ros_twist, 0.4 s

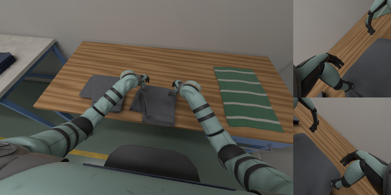R 530 -93 887, 12 14 -98, 99 6 13, 54, tips 13 6 105, 18 73 105, 3 73 105. L 546 85 888, 9 -15 -98, -97 23 -12, 54, tips 13 -6 105, 18 -72 105, 3 -73 105. Base. Head 8 55. Camera 80 10 1472, 54 8 -84, 14 -99 0

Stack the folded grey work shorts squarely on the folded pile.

right_twist: {linear: {x: 0.061, y: -0.001, z: -0.042}, angular: {x: 0.01, y: 0.30, z: -0.03}}
right_gripper: {position: 0.054}
right_thumb: {thumb_x: 0.000, thumb_y: 0.000, thumb_z: 0.000}
right_index: {index_x: 0.000, index_y: 0.000, index_z: 0.000}
right_middle: {middle_x: 0.000, middle_y: 0.000, middle_z: 0.000}
left_twist: {linear: {x: 0.061, y: 0.003, z: -0.042}, angular: {x: 0.03, y: 0.28, z: 0.00}}
left_gripper: {position: 0.054}
left_thumb: {thumb_x: 0.000, thumb_y: 0.000, thumb_z: 0.000}
left_index: {index_x: 0.000, index_y: 0.000, index_z: 0.000}
left_middle: {middle_x: 0.000, middle_y: 0.000, middle_z: 0.000}
cmd_vel: {linear: {x: 0.000, y: 0.000}, angular: {z: 0.000}}
head: {pan: 0.00, tilt: 0.00}
